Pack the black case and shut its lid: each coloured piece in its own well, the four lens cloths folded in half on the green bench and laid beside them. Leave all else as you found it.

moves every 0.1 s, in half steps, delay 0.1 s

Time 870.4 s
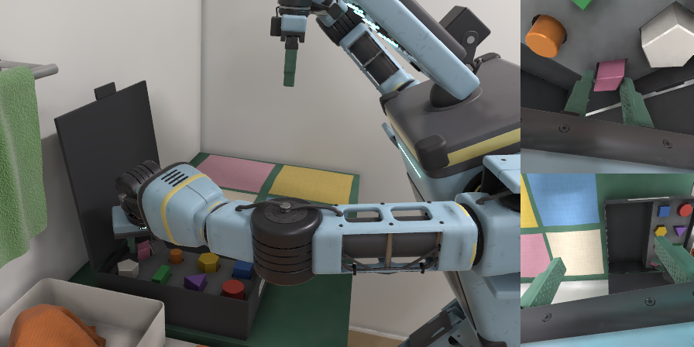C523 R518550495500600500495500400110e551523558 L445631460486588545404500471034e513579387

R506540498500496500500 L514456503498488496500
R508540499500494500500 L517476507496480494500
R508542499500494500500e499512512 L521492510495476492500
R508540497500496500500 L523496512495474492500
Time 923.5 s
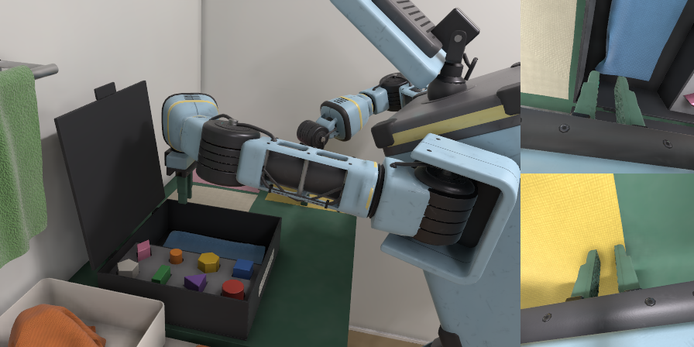C523 R543655559500600501478501402020e606573593 L461624500500600500478500403021e490566429

R491504455
R490504456
R490504456
R491504455
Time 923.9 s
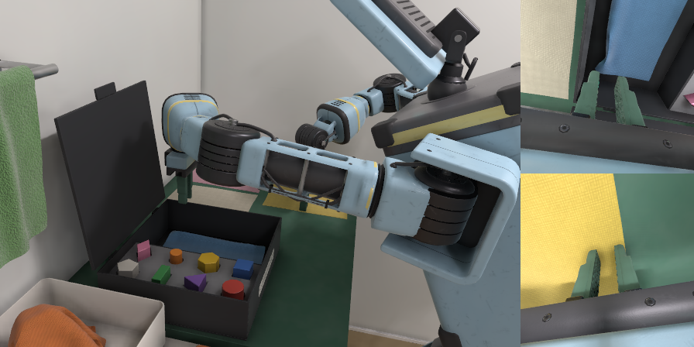C523 R542655550500600501478501402019e601573590 L461624500500600500478500403021e490566429

R490504453
R489504454
R490504456
R491504455500498500500
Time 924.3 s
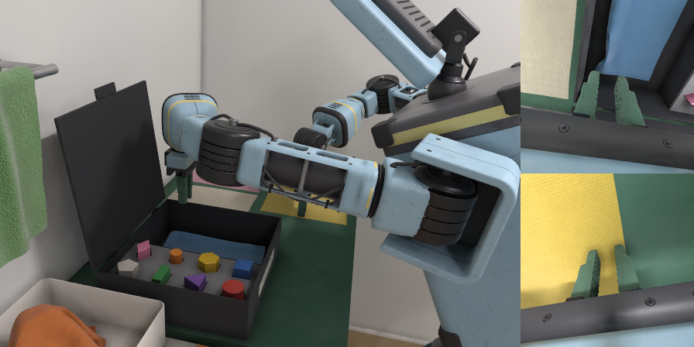C523 R540655542500600501478501402020e595574588 L461624500500600500478500403021e490566429

R491504455
R491504455
R491504455
R489504454
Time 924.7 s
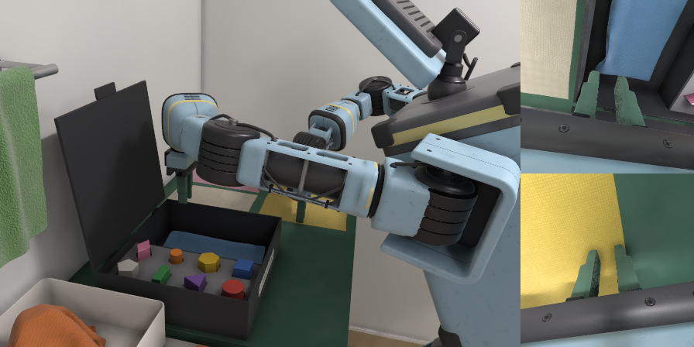C523 R538655533500600501479501402019e589575584 L461624500500600500478500403021e490566429

R489504454
R490504453
R491504455
R490504456
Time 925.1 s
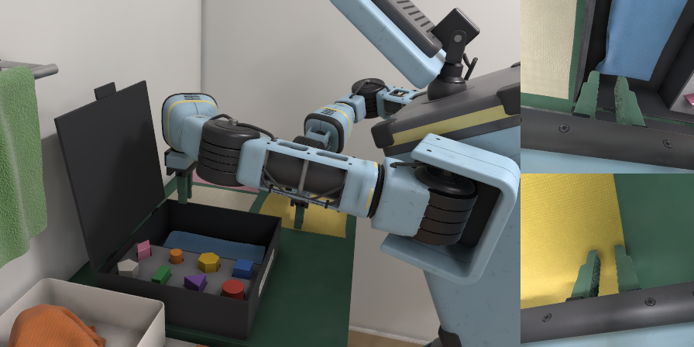C523 R536655524500600501479501402020e583576579 L461624500500600500478500403021e490566429

R490504456
R491504455498498501500
R491504455
R490504456
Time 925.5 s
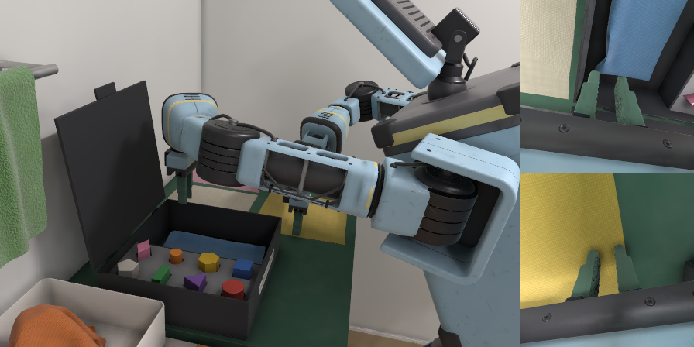C523 R534655516500600501480501402020e577577575 L461624500500600500478500403021e490566429

R490504456
R491504460
R493504468
R495504476
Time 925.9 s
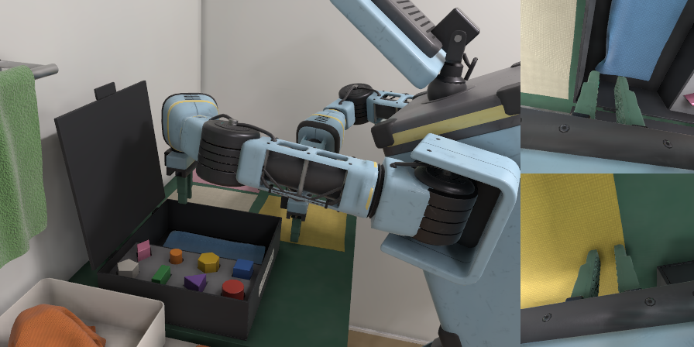C523 R532655508500600501480501402020e572578570 L461624500500600500478500403021e490566429

R496504482
hold
R500504496
hold
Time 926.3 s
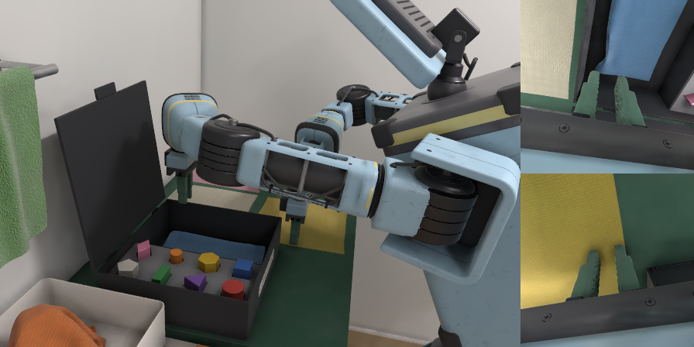C523 R532655506500600501480501402020e571578568 L461624500500600500478500403021e490566429

hold
R501496497 L510500506
R501490497497502499500 L520500514
R502480499 L535500525
R504474505499502498540 L545502532
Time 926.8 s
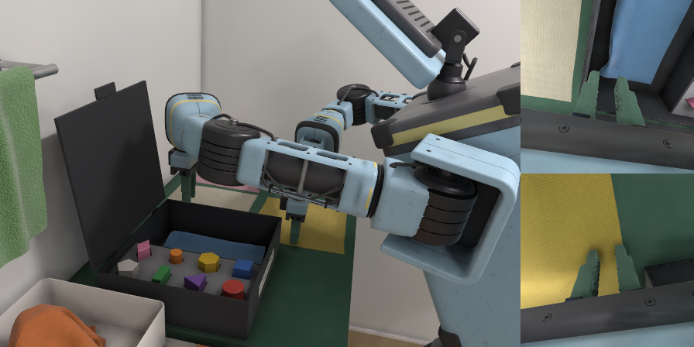C523 R532653506500600500479500402020e572578569 L465624503500600500478500403021e490566431

R512474510500502500500 L551502535
R521482516500502500500 L552502537e511490528
R527490518 L552500537e512492530
R528496520 L554500538e513494531
